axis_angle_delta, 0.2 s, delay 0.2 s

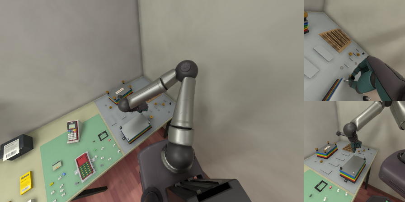R 427 91 979, 0 0 -100, 51 -86 0, 2, tips 15 34 124, 16 58 125, 7 45 62, -11 43 56, -22 42 51. Base. Camera 14 133 1638, 58 -17 -80, -28 -96 0

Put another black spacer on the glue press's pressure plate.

position: 0.1 0.3 -0.6; rotation: 0.80 -0.53 -0.28 0.1; gripper: 0.0; thumb: 0.1 1.3 -0.4; index: 0.2 -1.2 -0.4; middle: 0.0 0.0 0.0; ring: 0.0 0.0 0.0; little: 0.0 0.0 0.0
